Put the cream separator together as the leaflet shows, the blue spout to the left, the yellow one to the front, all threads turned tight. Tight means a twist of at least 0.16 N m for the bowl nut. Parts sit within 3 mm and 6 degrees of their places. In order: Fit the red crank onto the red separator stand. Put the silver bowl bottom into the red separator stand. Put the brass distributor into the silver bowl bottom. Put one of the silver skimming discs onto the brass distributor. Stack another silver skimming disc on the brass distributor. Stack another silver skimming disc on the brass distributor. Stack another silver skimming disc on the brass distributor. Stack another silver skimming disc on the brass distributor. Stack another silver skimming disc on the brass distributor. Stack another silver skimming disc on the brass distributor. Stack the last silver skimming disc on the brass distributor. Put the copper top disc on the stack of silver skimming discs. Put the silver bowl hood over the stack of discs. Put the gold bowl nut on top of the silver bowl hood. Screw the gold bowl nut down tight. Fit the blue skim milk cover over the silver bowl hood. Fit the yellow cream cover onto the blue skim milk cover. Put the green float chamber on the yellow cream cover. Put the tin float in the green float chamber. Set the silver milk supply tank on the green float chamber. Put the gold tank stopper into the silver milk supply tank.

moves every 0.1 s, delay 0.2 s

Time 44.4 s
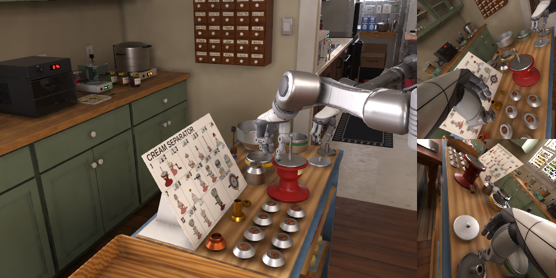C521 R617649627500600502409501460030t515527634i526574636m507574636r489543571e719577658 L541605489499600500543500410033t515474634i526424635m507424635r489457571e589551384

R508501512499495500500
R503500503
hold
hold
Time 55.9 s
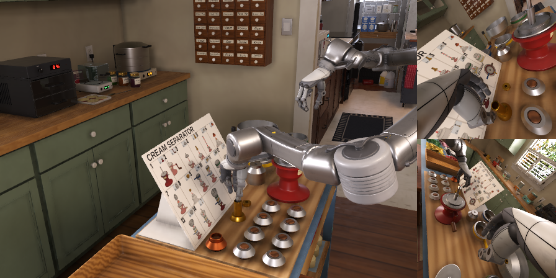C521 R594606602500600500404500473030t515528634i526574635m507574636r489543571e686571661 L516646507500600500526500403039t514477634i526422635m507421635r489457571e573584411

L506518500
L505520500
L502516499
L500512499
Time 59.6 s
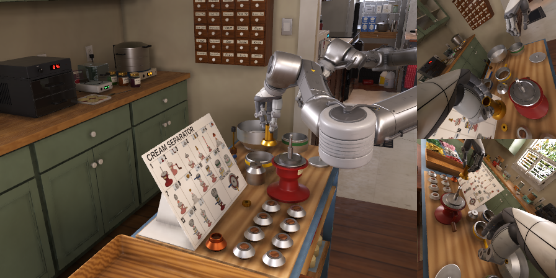C521 R594605602500600500404500473030t515528634i526574635m507574636r489543571e686571661 L546599531499600499527500404016t516466633i525433635m506434635r489454560e563569419

L533499524t501472489
L524500516t501472489
L513500507t501473489
Lt501473490i498513496m499514494
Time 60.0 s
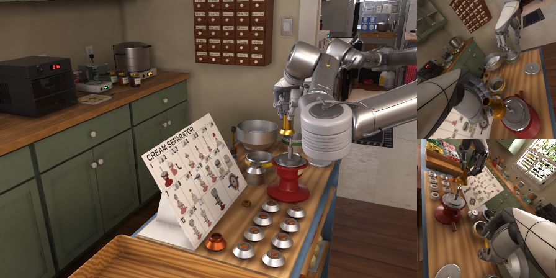C521 R594606602500600500404500473030t515528634i526574635m507574636r489543571e685571661 L561596544499600499527499404016t516466633i526433635m507434635r489454560e558571432

Lt501474490
L500500498t500474490
Lt500476491i497512496m499513494
L500502497501500500500t500477491i497511496m499512494
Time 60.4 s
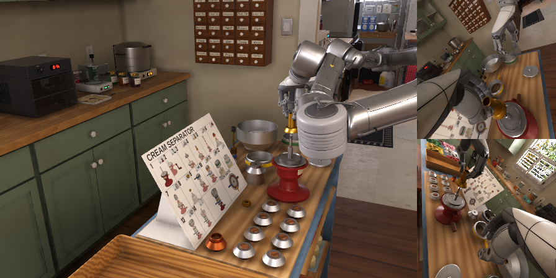C521 R594605602500600500404500473030t515528634i526574635m507574636r489543571e685571661 L564596547499600499527499404016t516466633i526433635m507434635r489454560e558572435

L500505495502500500500t500478492
L500508495t500478493m499512495
L500511496t500477492
L500517498t500476491
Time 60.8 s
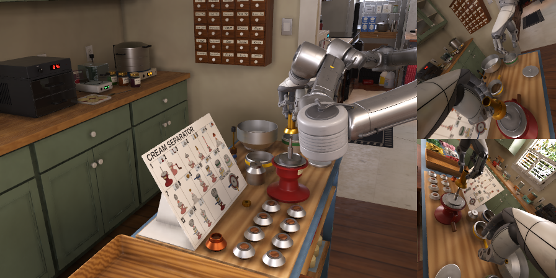C521 R594606602500600500404500473030t515528634i526574635m507574636r489543571e686571661 L564597546499600500527501404016t516466633i526433635m507434635r489454560e558573434

L500522498501500501500t500477491
L501522498t500477492
L501520498t500476491m499512494
L501512498t500476491m499513494
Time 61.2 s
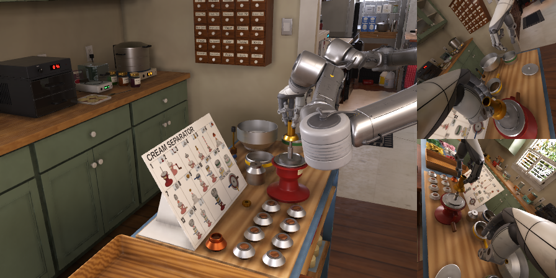C521 R594606602500600500404500473030t515528634i526574635m507574636r489543571e685571661 L564604546499600501527501404016t516466633i526433635m507434635r489454560e560578433

Lt500476491
Lt500476491i498512496
Lt499475491
Lt499475491
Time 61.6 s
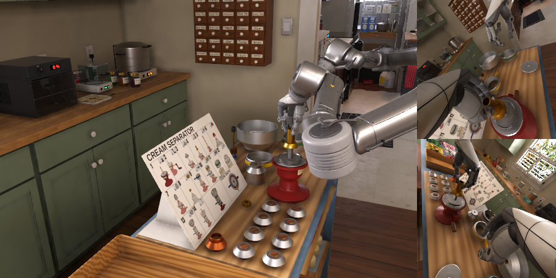C521 R594606602500600500404500473030t515528634i526574635m507574636r489543571e685571661 L564609546499600502527502404016t516466633i525433635m506434635r489454560e562582432

L500503498t499475491
L500505498t499475491
L500506498t499476491
L501504498t499476491
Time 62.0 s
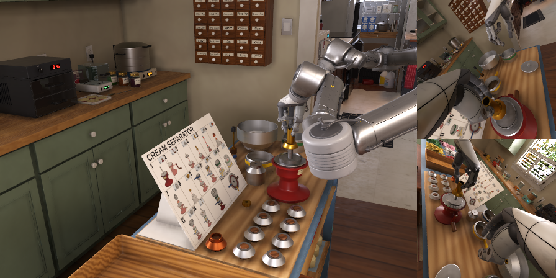C521 R594606602500600500404500473030t515528634i526574635m507574636r489543571e685571661 L564610546499600502527502404016t516466633i525433635m506434635r489454560e562582432

L501503498t499476491
Lt498476491
Lt498476491
Lt498476491
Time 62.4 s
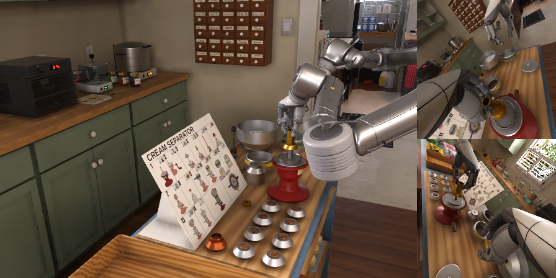C521 R594605602500600500404500473030t515528634i526574635m507574636r489543571e685571661 L564611546498600502527502404016t516466633i525433635m506434635r489454560e562583432

Lt498476491
L501503498t498476491
Lt498476491
L500502498t498476491
L500501497t498476490
L500501498t498476490
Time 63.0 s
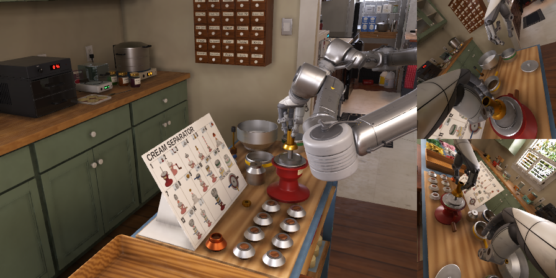C521 R594606602500600500404500473030t515528634i526574635m507574636r489543571e685571661 L564611546498600502527502404016t516466633i525433635m506434635r489454560e562583432

L501500499t497476491
L501500500t498474490i498513496m500513494
L502499498t498473490m500514494
Lt497473489i498513495
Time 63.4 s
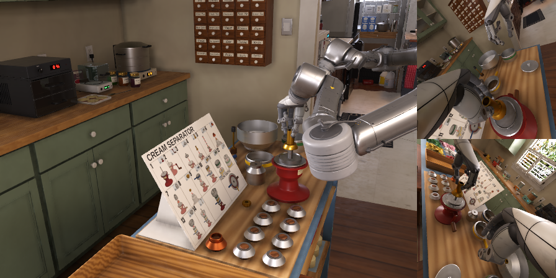C521 R594606602500600500404500473030t515528634i526574635m507574636r489543571e685571661 L564611546499600502527502404016t516466633i525433635m506434635r489454560e562583432

L501500497t497474490
L500501497t497475490
L500502498t497475491i498512496m500513494
L500503498t497475490
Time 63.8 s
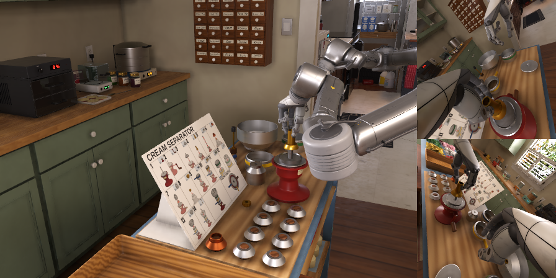C521 R594606602500600500404500473030t515528634i526574635m507574636r489543571e685571661 L565611546499600502527502404016t516466633i526433635m506434635r489454560e562583432

Lt497474490
L499502499t497474490
R500501498 L499501498t497474490
L498501497t496475490
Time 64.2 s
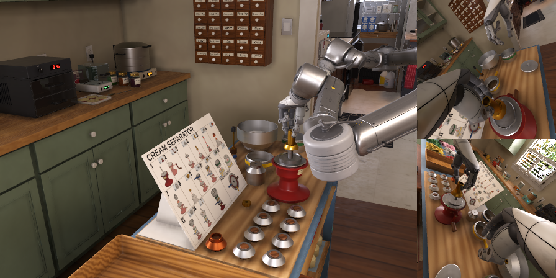C521 R594605602500600500404500473030t515528634i526574635m507574636r489543571e685571661 L565611546498600502527502404016t516466633i526433635m507434635r489454560e562583432

Lt496475490
L499500497t496475491
L500499498t496475491
L499500499t496475491
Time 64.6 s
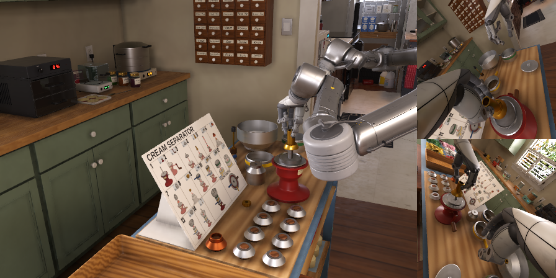C521 R594606602500600500404500473030t515528634i526574635m507574636r489543571e685571661 L564611546499600502527502404016t516466633i526433635m507434635r489454560e562583432

L499499500t496475490
Lt496475490i498511496
Lt496476491m499512494
L500501499t496475491
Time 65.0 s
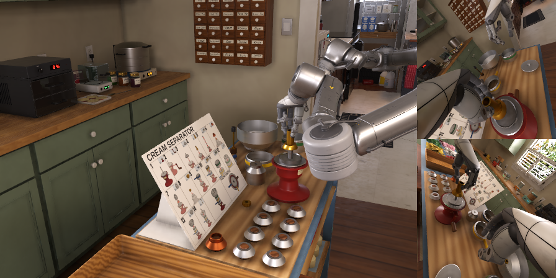C521 R594606602500600500404500473030t515528634i526574635m507574636r489543571e686571661 L564611546499600501527502404016t516466633i526433635m507434635r489454560e562582432

L500502498t496475490i498512496m499513494
L500503498t496474490
L501503498t496474490
Lt496474490m500514494
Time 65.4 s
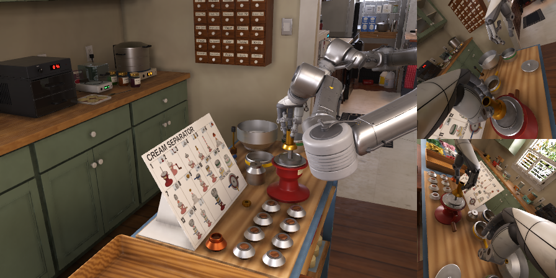C521 R594606602500600500404500473030t515528634i526574635m507574636r489543571e686571661 L564611546498600502527502404016t516466633i526433635m506434635r489454560e562583432

Lt496474490
L500503498t496474490
Lt496474490
Lt496474490
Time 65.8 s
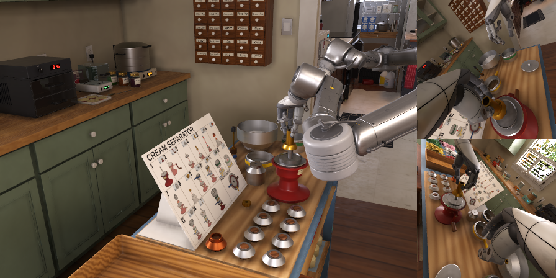C521 R594606602500600500404500473030t515528634i526574635m507574636r489543571e686571661 L564611546498600502527502404016t516466633i526433635m506434635r489454560e562583432

Lt495474490m500513494
L501502498t495474490
L502500498t495474490
L501501499t495475490
Lt495475490
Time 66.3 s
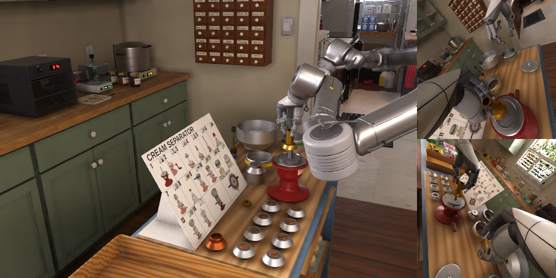C521 R594606602500600500404500473030t515528634i526574635m507574636r489543571e686571661 L564611546498600502527502404016t516466633i526433635m507434635r489454560e562583432

L500502498t495475490
L501503498t495475490
Lt495475490
L501502499t495475490
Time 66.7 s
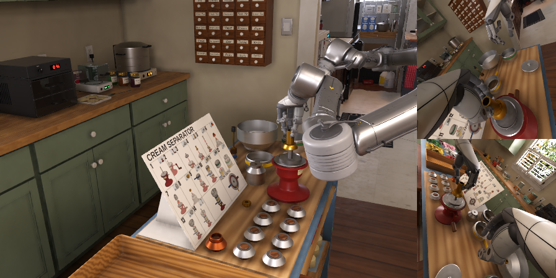C521 R594605602500600500404500473030t515528634i526574635m507574636r489543571e686571661 L564611546498600502527502404016t516466633i526433635m507434635r489454560e562583432

L502501499t495474490
Lt495474490
L500502498t495474490
Lt495474490
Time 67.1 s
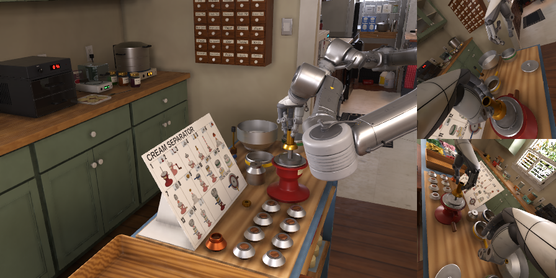C521 R594606602500600500404500473030t515528634i526574635m507574636r489543571e686571661 L564611546498600502527502404016t516466633i526433635m507434635r489454560e562583432

Lt495474490
L501501498t495474490
L502500499t495474490
L503500499t495474490
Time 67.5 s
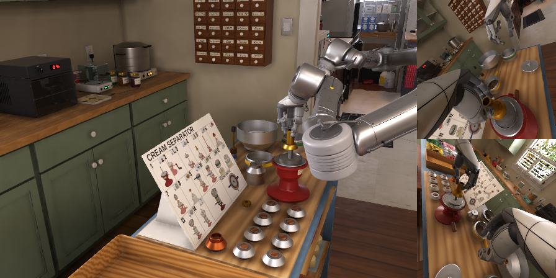C521 R594606602500600500404500473030t515528634i526574635m507574636r489543571e686571661 L564611546498600502527502404016t516466633i526433635m507434635r489454560e562583432

Lt495474490
L502499497t495474490
L500498498t495475490
L499500499t495475490
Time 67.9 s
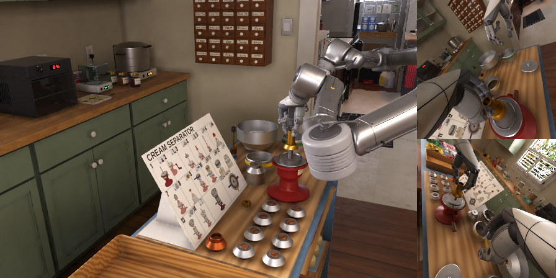C521 R594606602500600500404500473030t515528634i526574635m507574636r489543571e686571661 L565611546499600501527502404016t516466633i526433635m507434635r489454560e562583433

L499502499t495475490
L500503498t495475490
L500503498t495475490
L500503497t495474490m499514493
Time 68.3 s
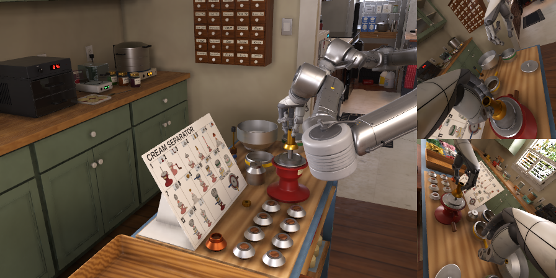C521 R594605602500600500404500473030t515528634i526574635m507574636r489543571e686571661 L565611547498600502527502404016t516466633i526433635m507434635r489454560e562583433

Lt495474490
L500503497t495474490
Lt495474490
Lt495473490i497513496
Lt495473490
L500502498t495473490
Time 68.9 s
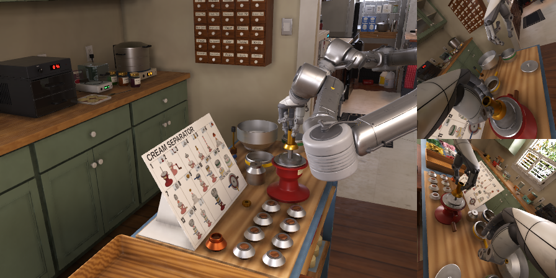C521 R594606602500600500404500473030t515528634i526574635m507574636r489543571e685571661 L565611546498600502527502404016t516466633i526433635m507434635r489454560e562583432

L500502497t495474490
L500501496t495474490i498512495
L501501495t495475491i498512496
L501500496t495475491m499513494
L500498497t495475490i497511496
L500498498t495475490
L500500499t494475491
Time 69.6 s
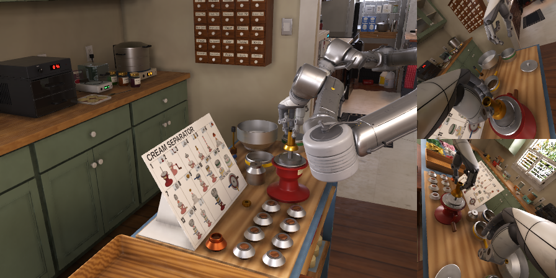C521 R594606602500600500404500473030t515528634i526574635m507574636r489543571e685571661 L565611546499600502527502404016t516466633i527434635m507434635r489454560e562583432

L501502499t495475491
L501503498t495474490i498512496m499514493
L500503498t495474490
L500503498t495474490
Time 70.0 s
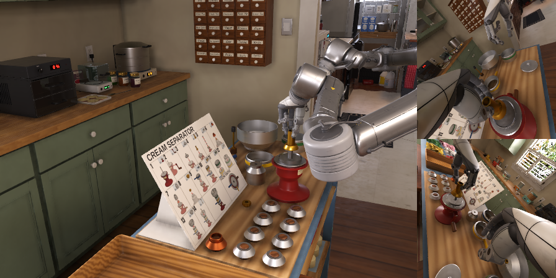C521 R594606602500600500404500473030t515528634i526574635m507574636r489543571e686571661 L565611546499600502527502404016t516466633i526433635m507434635r489454560e562583432

L500502498t495474490
L500502498t495473490
L500502498t494473490
L500503498t494473490
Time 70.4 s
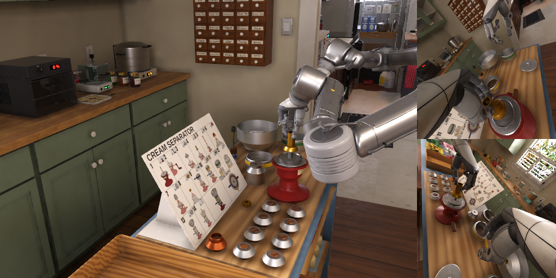C521 R594606602500600500404500473030t515528634i526574635m507574636r489543571e686571661 L565612546499600502527502404016t516466633i526433635m507434635r489454560e563584431

Lt494474490
L500502499501500500500t494474490
L501503499t494474490
L501503498t494475490
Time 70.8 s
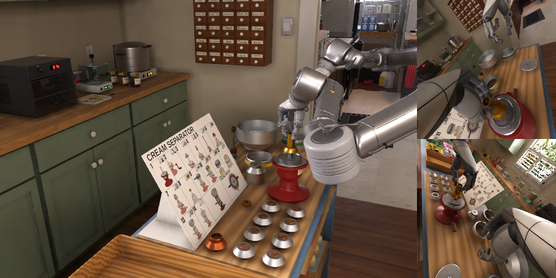C521 R594606602500600500404500473030t515528634i526574635m507574636r489543571e686571661 L565613546499600502527502404016t516466633i526433635m507434635r489454560e563585431

L500503498t494475490
L500503498t494475490m500513494
Lt494474490
L501502498t494474490
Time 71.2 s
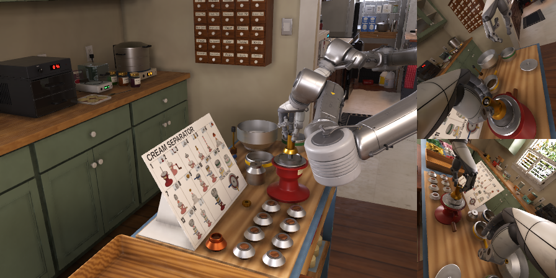C521 R594606602500600500404500473030t515528634i526574635m507574636r489543571e686571661 L565615546499600502527503404016t516466633i526433635m507434635r489454560e563586431

L500503498t494474490
L500503498t494475490
L500503498t493475490
L501503498t493475490i498511496
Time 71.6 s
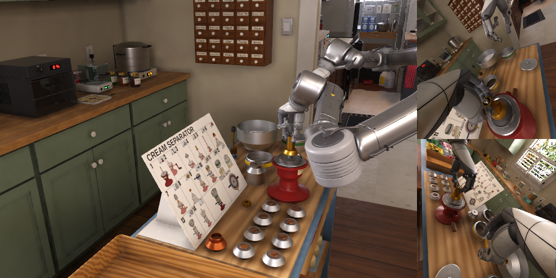C521 R594606602500600500404500473030t515528634i526574635m507574636r489543571e686571661 L565616546499600502527503404016t516466633i526433635m508434635r489454560e564586431

L501503498t493475490
L501502498t493475490
L500502498t493475490
L500503498t493475490
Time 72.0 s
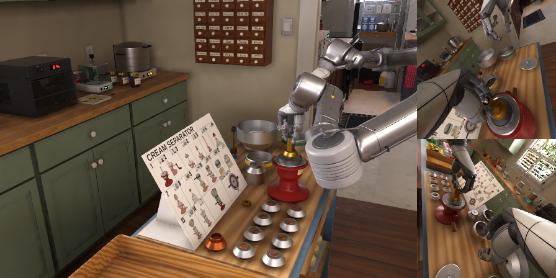C521 R594606602500600500404500473030t515528634i526574635m507574636r489543571e686571661 L565617546498600502527503404016t516466633i526433635m508434635r489454560e564587431

L501503498501500500500t493475490
L501503498t493474490
L500502499t494474490
L500502499t494474490
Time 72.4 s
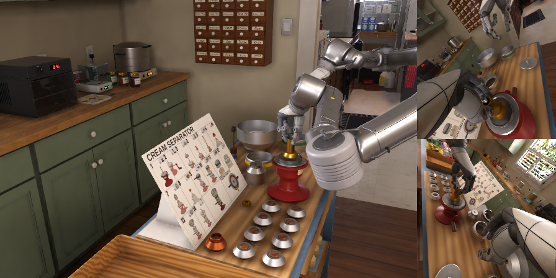C521 R594606602500600500404500473030t515528634i526574635m507574636r489543571e686571661 L565618546498600503527503404016t516466633i526433635m508434635r489454560e564588431

L500502499t494474490
L501503498t493475490
L501503498t493475490
L500503498t493475490
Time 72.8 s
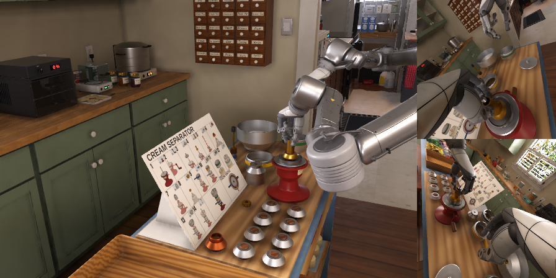C521 R594606602500600500404500473030t515528634i526574635m507574636r489543571e686571661 L565619546498600503527503404016t516466633i526433635m508434635r489454560e565589431

L500502499t494474490
L500502499t494474490
L500502498t494474490
L500503498t494474490
